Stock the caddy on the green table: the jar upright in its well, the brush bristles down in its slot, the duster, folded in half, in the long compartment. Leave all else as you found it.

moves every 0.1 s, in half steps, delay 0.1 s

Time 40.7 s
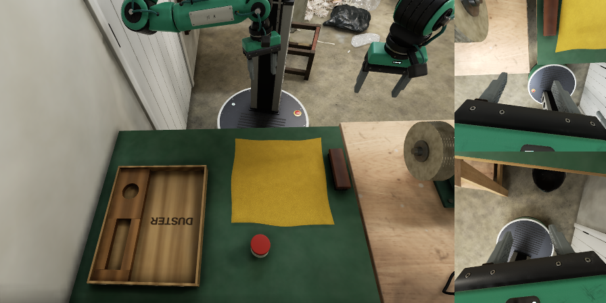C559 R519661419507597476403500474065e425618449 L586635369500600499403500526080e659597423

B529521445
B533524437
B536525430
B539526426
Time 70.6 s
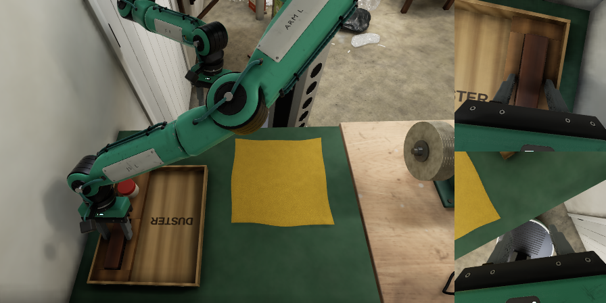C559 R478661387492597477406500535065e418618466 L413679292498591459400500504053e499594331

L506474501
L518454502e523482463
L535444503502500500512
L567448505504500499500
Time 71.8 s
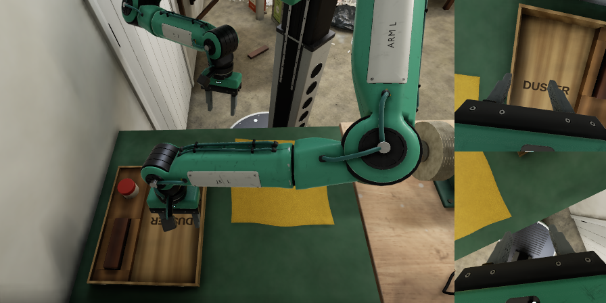C559 R487663383493597476405501530065e422620461 L463667296498597475400499504065e550591302

R565510473498488500500 L627504513516500498500
R565508475498488500500 L627504513516500498500
R565508475496490501500 L627504515516500498500
R565510475496490501500e542506456 L625504515516502498500e603456502
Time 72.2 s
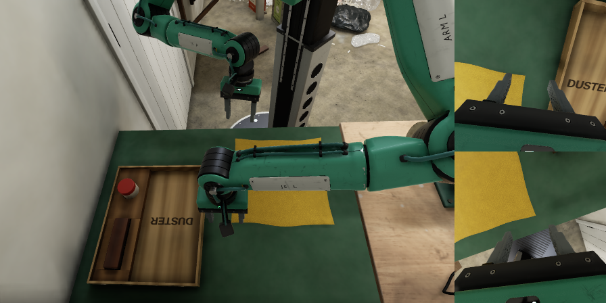C559 R501665377495596474402500521065e431623451 L491668299499599486400499505065e576586299

R567510477498488500500e542502454 L623504516514502498500
R565508475498488500500 L615502513514500498500
R565508475498488500500 L601502513512500498500
R561508476498490500500 L568500509508500499500
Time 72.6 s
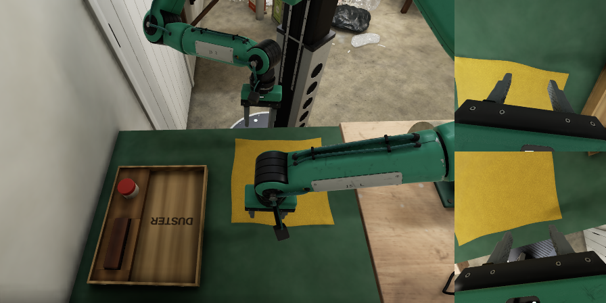C559 R516667371496596472401500513065e441624442 L516669301500600497400500506065e598576301

R556506478498490500500 L537500507506500499500
R542504484498492500500 L515498504
R527502490498496498500
R514502498498498498500
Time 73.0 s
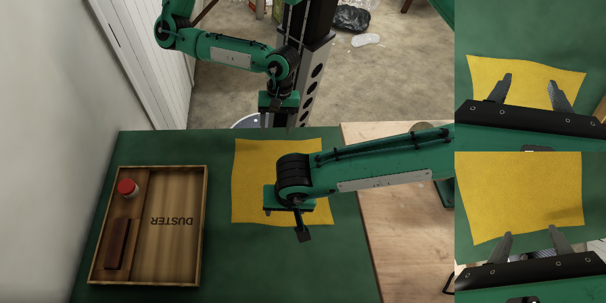C559 R527669366498596471400500507065e450625435 L524670302500600500400500506065e606571303

L501498504
R501498504
hold
hold
hold
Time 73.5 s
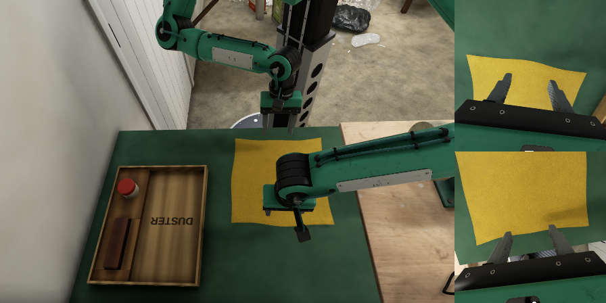C559 R528669366498596470400500506065e452625435 L524670302500600500400500506065e606571303

L498498502
hold
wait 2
R502512498 L503512504
R505526491 L505526505498502500500
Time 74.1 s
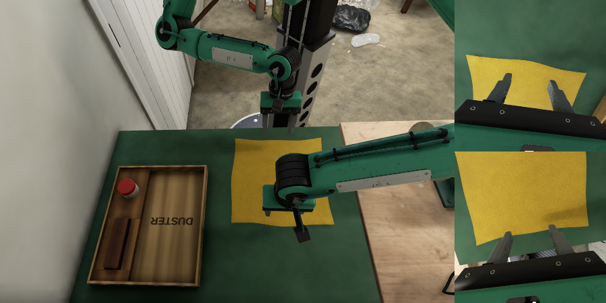C559 R528669366498595470400500506065e452625435 L524670302500600500400500506065e606571302

R510540485500502500500e517502492 L507542507
R512550482e521502491 L511552507
R508548487 L509550505500502498500
R505540495 L505540505
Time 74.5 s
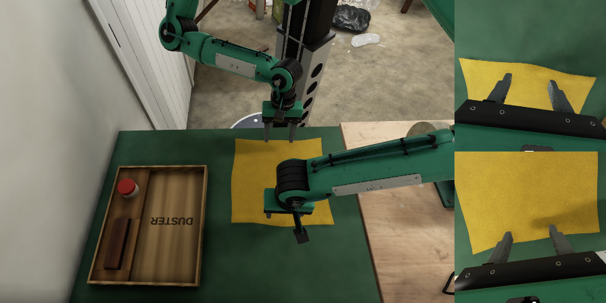C559 R529678363498596471400500507065e455626434 L525678303500600500400500507065e604575303

R502528500 L501528504498500500500
R500518502 L501518504
hold
hold
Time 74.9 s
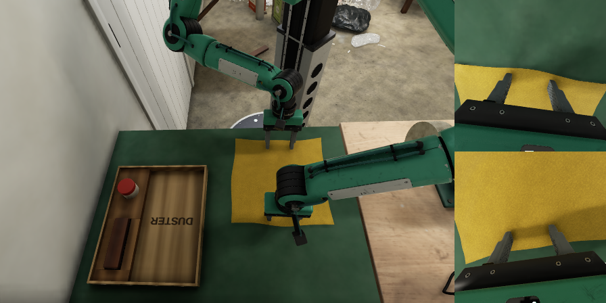C559 R530684362498595470400500507065e457627435 L526684303500600499400500507064e603578303

R490508503500502502490 L492508503502500500490
R482508504500502502490 L482508504502500500490
R474508504502500502490 L478508505500500498490
R466508505502500502490 L473508506500500500490
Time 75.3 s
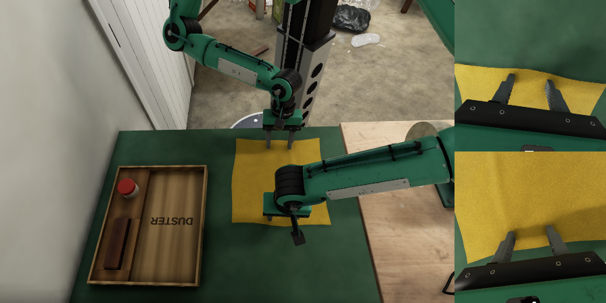C559 R529684362498595470400500507055e456627435 L525684303500600499400500507054e602579303

R464508505500500502490 L468508504502500500490
R464508505500500502490 L469508506502500500490
R476508503500502502490 L476508505500500500490
R484508502502502502490 L486508504500502500490
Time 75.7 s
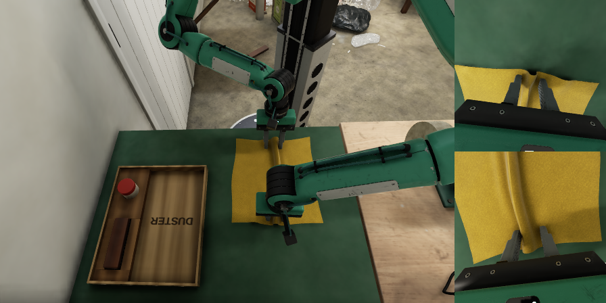C559 R524684362499595470400501507035e452627437 L520684304501600499400501507031e598582303

R492506503502500502490 L492506503500502502490
R494506503500500502490 L496506503500500502490
R498500502500500502491 L500500502500500500493
R499494504500500502492 L502494502500500500495
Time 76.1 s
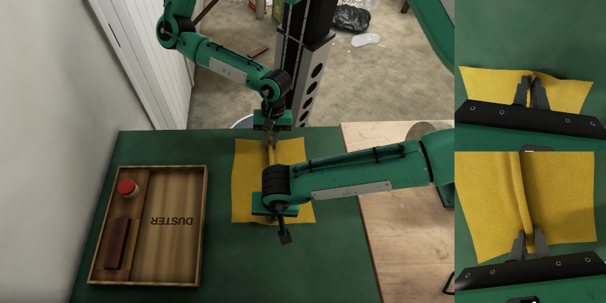C559 R523684362498595470400500507016e451627437 L518685304500600499400500507010e597582303

R499476504500500500495e491492491 L500476502
R499458504500500500495e488486487 L498456500e505476493
R494438503e488482485 L496438499
R492426499e485480482 L494424497
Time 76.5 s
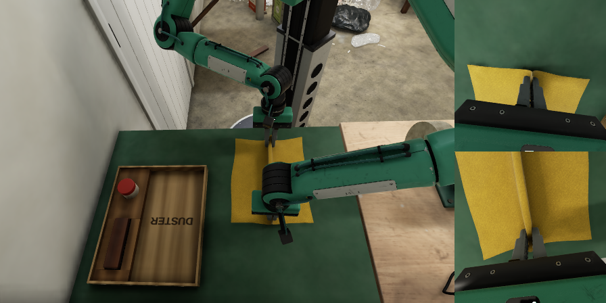C559 R522679362498596471400500507009e450625436 L518680303500600499400500507003e598580302

R490418497502500500500e485478478 L489416495
R485412492e484474474 L485412492498500498500
R476414487502500500500 L474414487496500499500
R465420483504500499500 L465418483496500501500
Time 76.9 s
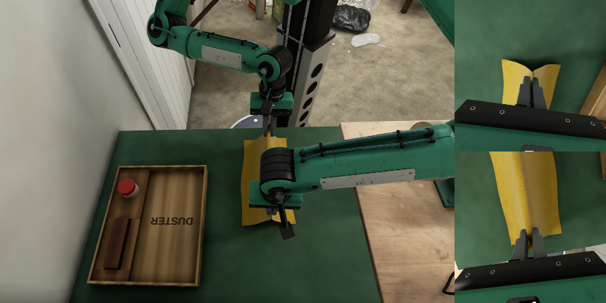C559 R520662361498596471400500507009e446620432 L516663302500600498400500507003e601572301

R452426476 L452426476494500501500
R441434470504498499500 L441432468492498501500
R432446463506498501500 L433444465492498499500
R426456460506500501500 L430456463492500499500
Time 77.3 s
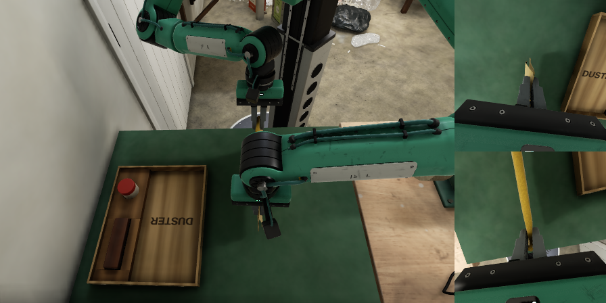C559 R510646355498596474400500506009e441614428 L506647296499600494400500507003e596571298

R424470460506500499500e464464489 L428470459490500501500e434508487
R422482460506498499500 L426480460490498501500
R422492460504498499500 L424488460490498501500
R422496460504498499500 L426494460488498502500
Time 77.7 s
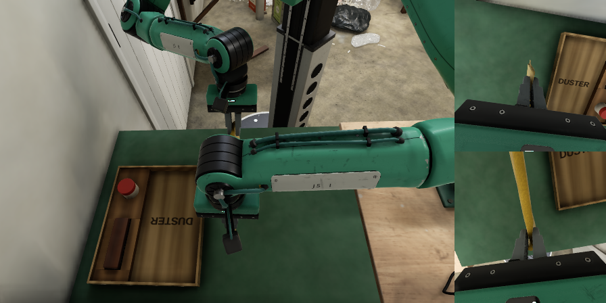C559 R493639345499598479400500506009e433606425 L490640287500599488400500506003e582573295

R424498460506500501500 L428498459488498502500
R428498461506500501500 L430498461490500501500
R435500466504498499500 L437498466492500501500
R442500472502498500500 L445498469492498501500e438502502
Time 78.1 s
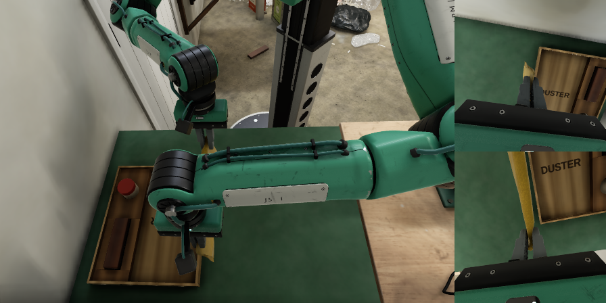C559 R477639336499599484400500505009e429601424 L474640277499598481400500505003e566576295

R455502478502500502500 L457500478492500501500e448500503
R465500483502500502500 L468500484494500501500e460500503
R478500489502500500500 L478500489496500501500
R487500494 L487498494
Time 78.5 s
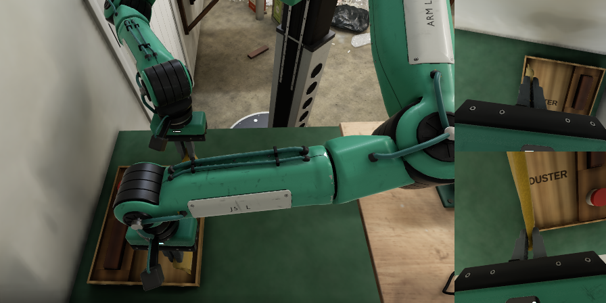C559 R466640330499599486400499504009e428597422 L464640271500597477400500504003e556576295

R494498499 L494498501498500500500
L498498502
hold
hold
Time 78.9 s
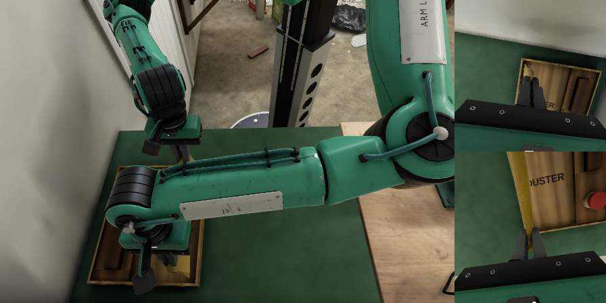C559 R464640329499599486400500504009e428597422 L462640270499597476400500504003e554576295

hold
hold
hold
hold
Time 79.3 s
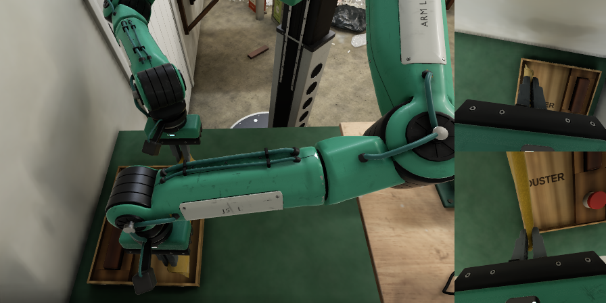C559 R464640329499599486400500504009e428597422 L462640270499597475400500504003e554576295

R501498504
hold
R501500504
R501506504 L501504504
R501516504 L503516504
R503532504 L503532504
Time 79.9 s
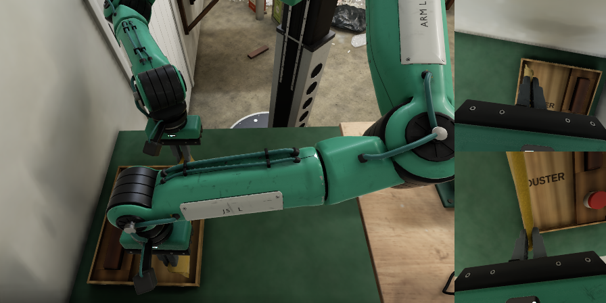C559 R464641329499599486400500504009e428597422 L462641270499597475400500504003e554577296

R501544506 L501544506
R493548507 L493548507
R481550507e499510508 L483548506
R469548506 L468546504
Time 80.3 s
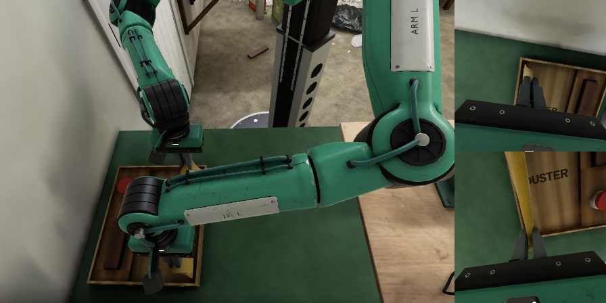C559 R463651329499599487400500504009e429601423 L461651270499597476400500504003e553581297

R458544506 L458544506
R456544506 L456544506
R454542504 L456542506
R454542504 L456540504
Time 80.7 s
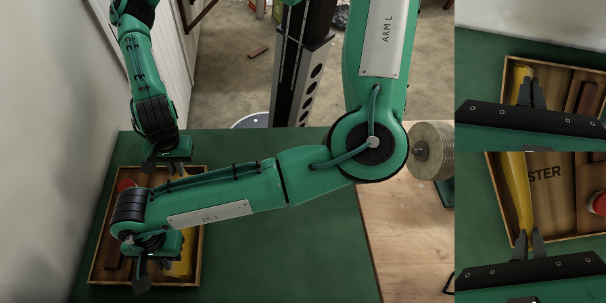C559 R455662330499599486400500504009e428603426 L452662271500597476400501504003e543586301

R454542506 L454540504
R456542506 L454542506e432514533
R456542506 L454542506
R456540506 L458538504
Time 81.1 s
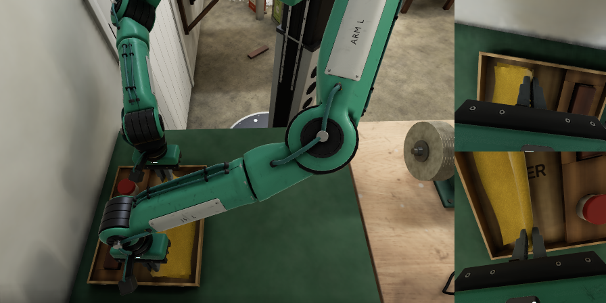C559 R445672330499599487400500504009e428605429 L442672271500597476400501504003e530590307

R460534505 L462534505
R472524504 L473524506
R482516504 L482514504
R492506503 L494504503
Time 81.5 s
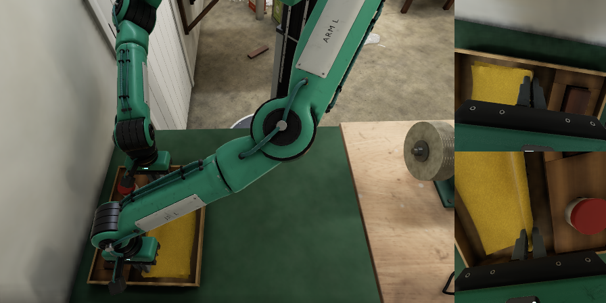C559 R437679330500599486400500504009e428606429 L435679271500597476400501504003e518593315

hold
hold
hold
R500498502500500500521 L501498504500500500527
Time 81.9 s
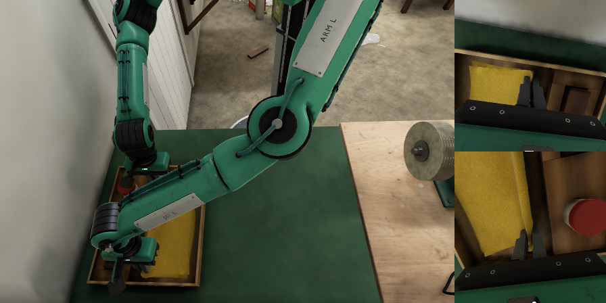C559 R436679330499599486400500504009e428606429 L434680271500597475400501504003e516593316

hold
hold
hold
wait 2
R501496504 L501494504
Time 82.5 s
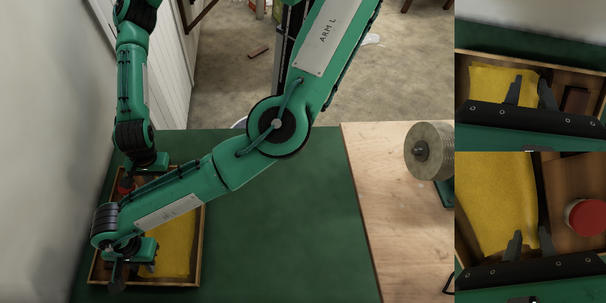C559 R436679330499599486400500504030e428606429 L434680271500597475400501504030e516593316

R497492505 L497490505
R490482503 L490482503
R486466504 L488466504
R488448504500500500540 L490448503500500500540
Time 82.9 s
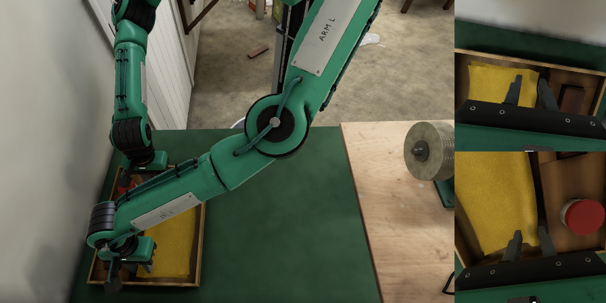C559 R435677330499599486400500504030e427605430 L433677271499597476400500504030e515592316

R506432503500500500540e479474497 L508430503500500500540
R529420502500498500540e481472494 L529418504500500500540
R552416499 L552414499500498500527
R568422499 L568420499e578470451
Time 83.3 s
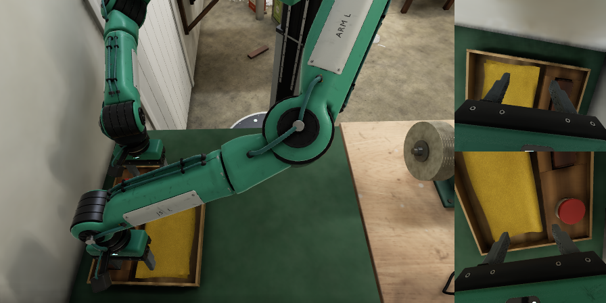C559 R438662330499599486400500503080e423601430 L435662271499597475400500504079e522587310

R576426498 L576426498500500500500e583470454
R572432498 L575432500e578472463
R557448500 L557448500e555478476
R533468504 L536466501
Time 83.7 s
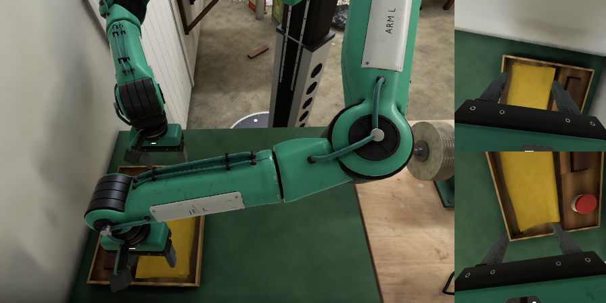C559 R453647329499599486400499503080e424598426 L451647271499597475400500504080e541581299

R515484504 L517484504
R503494504 L505494503
hold
hold
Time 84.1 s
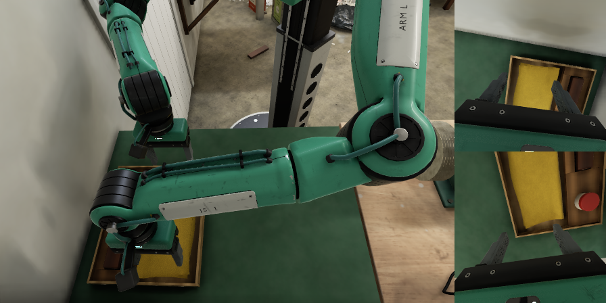C559 R456644330499599487400500503080e424597425 L454644271499597475400500504080e546579298

hold
hold
hold
L503496504
hold
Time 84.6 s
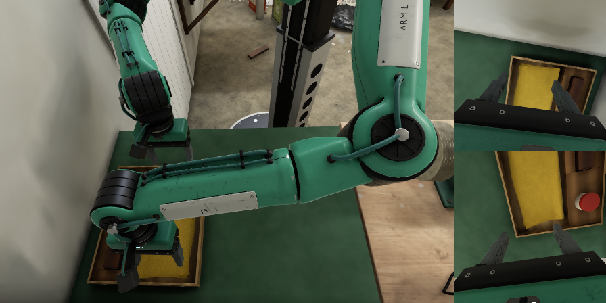C559 R456644330499599487400500503080e424597425 L454644271499597475400500504080e546579298

hold
L501498504
hold
hold
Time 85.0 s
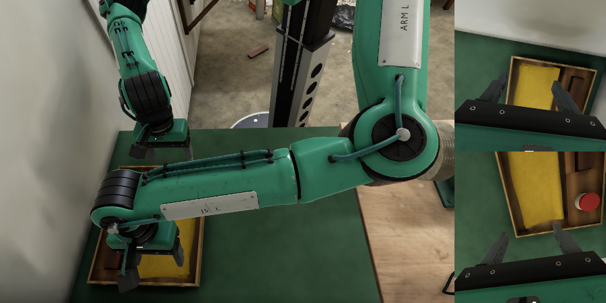C559 R456644330499599487400500503080e424597425 L455644271499597475400500504080e546579297

hold
hold
hold
hold
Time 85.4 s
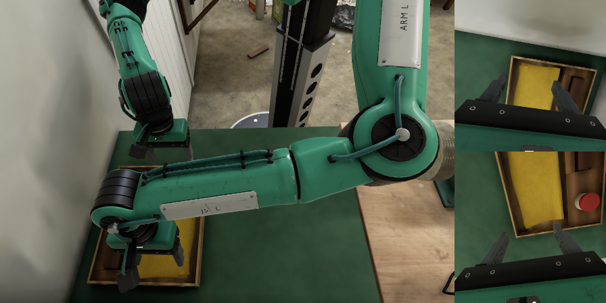C559 R456644330499599487400500503080e424597425 L454644271499597475400500504080e546579298

done
